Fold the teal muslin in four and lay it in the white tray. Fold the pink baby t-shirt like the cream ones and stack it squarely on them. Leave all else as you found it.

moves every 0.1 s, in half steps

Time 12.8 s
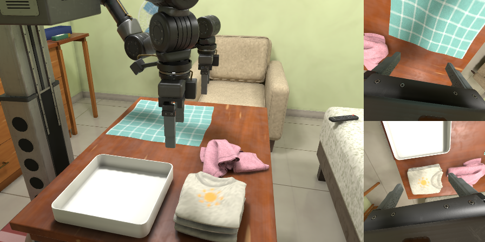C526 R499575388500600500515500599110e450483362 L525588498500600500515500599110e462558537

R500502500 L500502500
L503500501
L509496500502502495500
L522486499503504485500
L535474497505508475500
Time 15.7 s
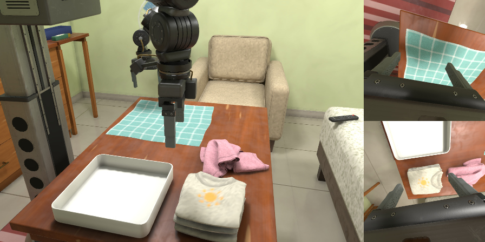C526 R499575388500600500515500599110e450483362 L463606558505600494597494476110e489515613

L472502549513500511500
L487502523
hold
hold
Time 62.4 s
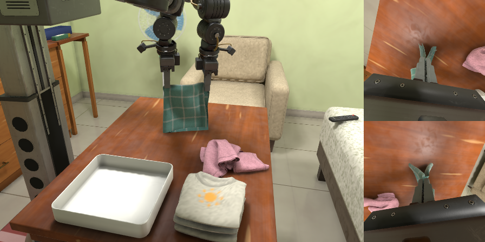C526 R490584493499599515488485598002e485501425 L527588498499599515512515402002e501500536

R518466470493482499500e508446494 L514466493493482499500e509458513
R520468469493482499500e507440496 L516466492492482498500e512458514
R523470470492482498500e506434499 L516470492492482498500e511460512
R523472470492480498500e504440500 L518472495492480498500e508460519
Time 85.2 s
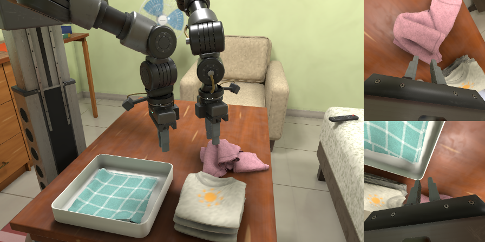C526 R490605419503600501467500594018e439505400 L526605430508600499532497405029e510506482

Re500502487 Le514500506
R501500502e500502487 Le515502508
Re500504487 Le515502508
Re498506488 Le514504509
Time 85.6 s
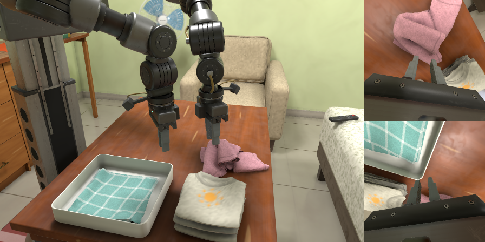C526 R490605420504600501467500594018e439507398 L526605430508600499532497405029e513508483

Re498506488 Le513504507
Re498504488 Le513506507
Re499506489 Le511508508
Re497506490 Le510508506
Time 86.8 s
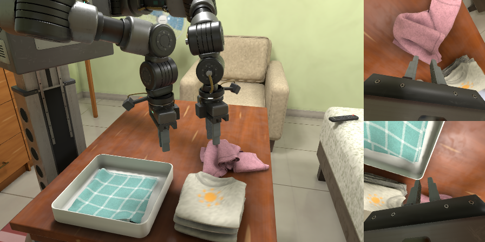C526 R491605419504600501467500594018e438514393 L526605430508600499532497405029e517515487

Re499498498 L498504501e501498502
R500504500
hold
R500502500
hold
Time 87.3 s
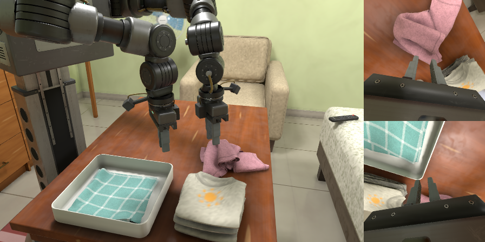C526 R491605419503600501467500594018e438515393 L526605430508600499532497405029e517516487

hold
R504502507501504497503 L509502500501500497500
R509502513499508494506 L520502499503500494503
R515504519500512491500 L529500496504500491500
R520504525499516489504 L537498494505502488505e482486478
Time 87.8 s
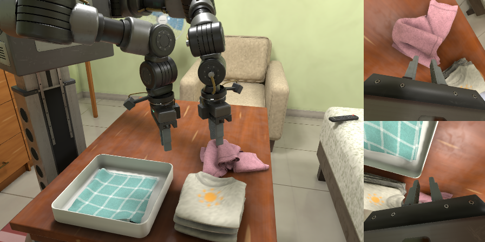C526 R492605421506600500471501596024e438516394 L529605430510599501532497405029e516516485

R524502528501520488500 L546496496505502484500e483486480
R526502532500522487504 L547496495505502484508e479492477
R529504532501522486500 L550500496507500483500e480498475
R529508532501522486504 L549506494507502483500e473504471
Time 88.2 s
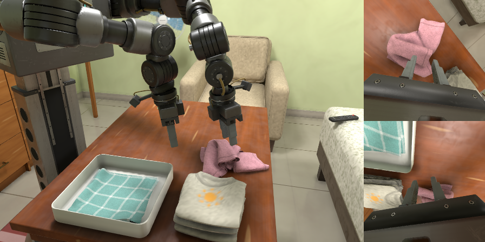C526 R498605428516599499487503599032e439518396 L539604428522597505531498405037e511515480

R532512531501522484500 L548512493508502485500
R536516529501520484500 L546516494506502486503
R541524526501520484500 L544526493504502486500
R543530522501518486500 L541532492504502486500
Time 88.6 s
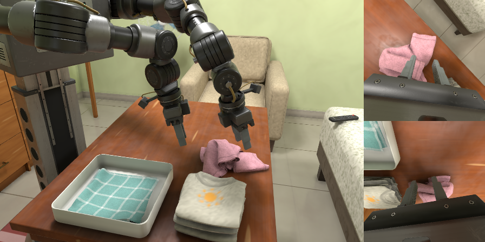C526 R505608434527596496503503600036e442523401 L549607427532594509529499404040e505521473

R528522515502512490500 L523524492502502492500e472538477
R511508503500504496503 Le489524492
R500502500 Le498516501
hold
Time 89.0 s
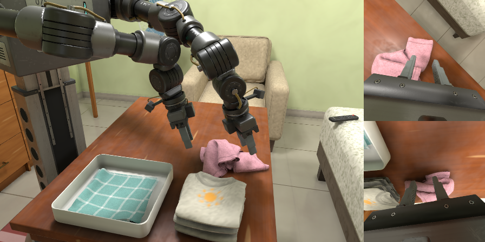C526 R509611436531595495508503600039e443526404 L552610426535593510528499404040e501528470

Le497510499
hold
Le497508499
hold
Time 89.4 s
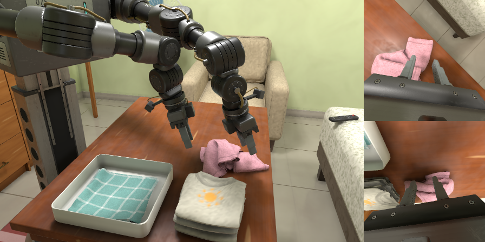C526 R509611436531595495508503600039e443526404 L552610426535593510528499404040e500531470

hold
Le509500509
Le516504514
Le517506516
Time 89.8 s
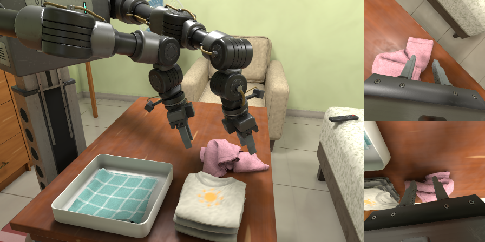C526 R509611436531595495508503600039e443526404 L552610426535593510528500404040e501533471

L502504499e516506514
Le516510517
Le517512518
Le517516518
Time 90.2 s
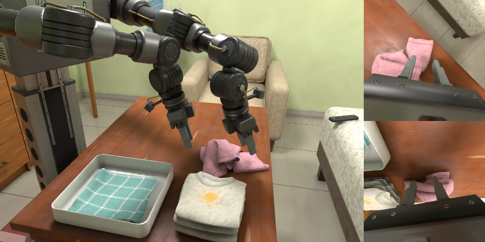C526 R509611436531595495508503600039e443525404 L552610426535593510528500404040e504535475

Le514518518
R503504501502502499500 L502506499e511522517
R517516507502506495500 L512518496501502497500e503520510
R531528511502510490500 L520532494502502495500e493514499
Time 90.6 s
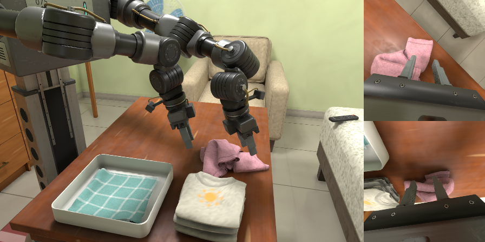C526 R509611436531595495509502600039e443527404 L553611426535593510528499404040e506541478

R533528512502512490500 L521534493503502494500e489508492
R527522508502510492500 L517528493502502495500e489504492
R514512506 L509516495
hold
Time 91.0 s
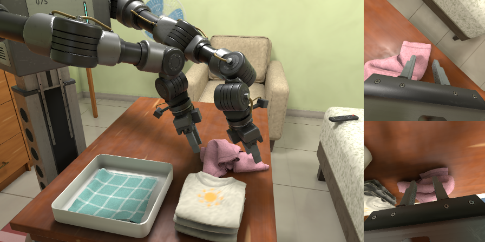C526 R516616439537593494517500599039e444531409 L557617425539592511527500404040e504542477

R500502500
hold
L502504499
hold
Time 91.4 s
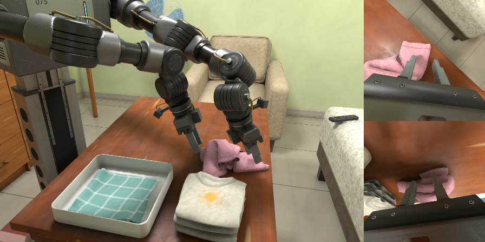C526 R516616439537593494517500599039e444531409 L557617425539591511527500404040e504543477

R498502501
hold
hold
hold
R502506499 L502506499
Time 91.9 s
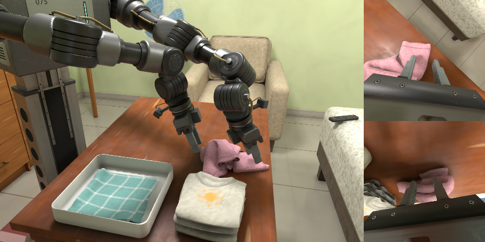C526 R516616439537593494517500599039e444531409 L557617425539591511527500404040e504543477

R504510500 L506510499
R507516501 L510516502
R511522499499500498500 L513520502
R512524498 L513522502
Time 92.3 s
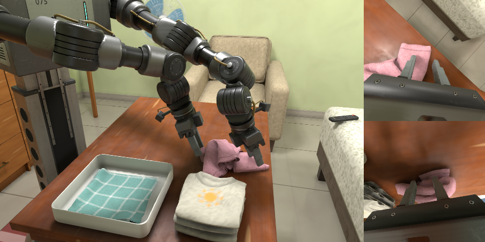C526 R517620438537593494517500599039e445533410 L559620426539591511527500404040e503543476

R511524499 L514522501e499508503
R510524497 L514524501e500512504
R510522497 L514524501e500512504
R508518498 L512518501e500510504
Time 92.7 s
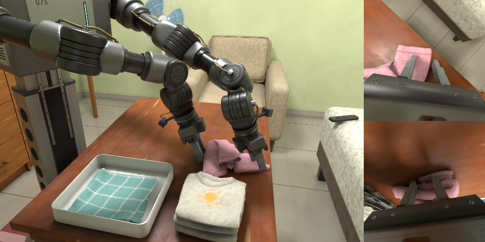C526 R520624438537593494517500599039e445536413 L561624426539592511527500404040e503546477

R506514499 L509512500
L504508500
hold
R500502500 L502504499
hold
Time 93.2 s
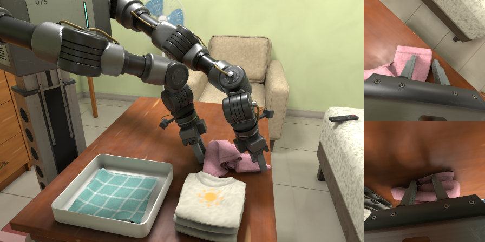C526 R520625438537593494517500599039e445538414 L562625427539591511527500404040e503547477

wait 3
R500504500 L502504499
R502506499 L502506499
R502506499 L504508498
R502506499 L504508498
